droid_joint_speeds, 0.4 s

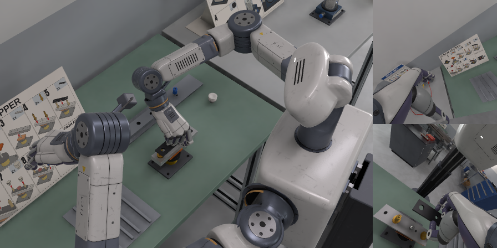R joints 82 31 -96 92 118 -92 -109, 429 -106 155, 1 0 -100, -98 19 -1, 16, tips 17 25 107, 17 67 108, 6 45 62, -10 42 56, -22 42 51. L joints 101 65 -43 110 87 -115 40, 432 341 548, 0 0 -100, -100 0 0, 96, tips 15 12 123, 21 -106 124, 4 -106 125, -13 -107 122, -28 -104 102. Torso joints 808. Base. Camera -26 794 1435, 27 -58 -76, -87 -49 6

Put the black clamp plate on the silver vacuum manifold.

[-0.08, 0.06, -0.01, -0.22, -0.09, -0.07, -0.24, 0.99, 0.000, 0.000, 0.000, 0.000, 0.000, 0.000, 0.000, 0.000, 0.000, 0.000, 0.000, 0.000, 0.000, 0.000, 0.000, 0.00, 0.01, 0.00, 0.00, 0.00, 0.00, 0.00, 0.00, 0.000, 0.000, 0.000, 0.000, 0.000, 0.000, 0.000, 0.000, 0.000, 0.000, 0.000, 0.000, 0.000, 0.000, 0.000, 0.000, 0.000, 0.000, 0.000]
